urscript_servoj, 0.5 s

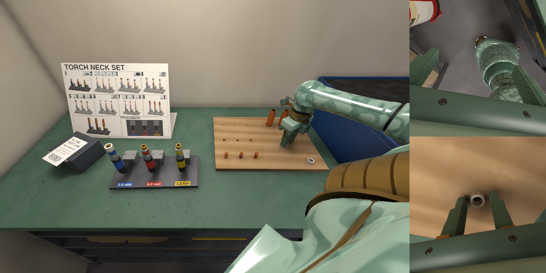R joints 131 109 -130 100 109 -99 35, 301 -600 38, -2 0 -100, -17 -99 1, 34. L joints 144 65 -109 123 158 -121 98, 383 290 299, 0 0 -100, 0 -100 0, 110. Torso joints 272. Base. Head -40 44. Camera 156 -53 511, 55 -46 -69, -64 -77 0
servoj([2.2854, 1.9039, -2.2608, 1.7369, 1.8990, -1.7321, 0.6110]) # right
rq_move(176) # right
servoj([2.5170, 1.1305, -1.9067, 2.1383, 2.7595, -2.1177, 1.7148]) # left
rq_move(0) # left
set_torso([0.272])
set_base([0.000, 0.000, 0.0000])
set_head([-0.6979, 0.7662])

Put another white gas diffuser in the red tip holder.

servoj([2.2414, 1.8906, -2.2462, 1.7356, 1.8944, -1.6920, 0.5996]) # right
rq_move(230) # right
servoj([2.5201, 1.1301, -1.9066, 2.1374, 2.7631, -2.1201, 1.7162]) # left
set_base([0.000, 0.000, 0.0001])
